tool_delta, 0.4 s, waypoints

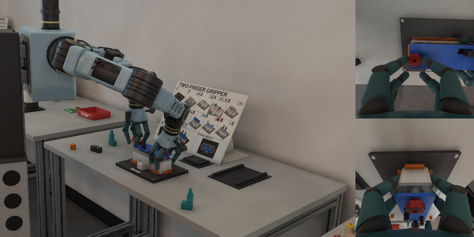R -38 554 1531, -23 94 25, -74 0 -67, 52, tips 18 -33 131, 19 35 131, -19 35 131, -19 -33 131. L -142 504 1616, 0 100 0, 69 0 -73, 23, tips 18 19 131, 19 -20 132, -19 -20 131, -19 18 131. Base. Camera 1422, 1 25 97, 100 -4 0

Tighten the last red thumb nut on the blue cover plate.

R500500499500500500485t500519496i501469491m501469491r501530491 L505488500500500577482t500472486i500538478m500537479r500463478 B500500500
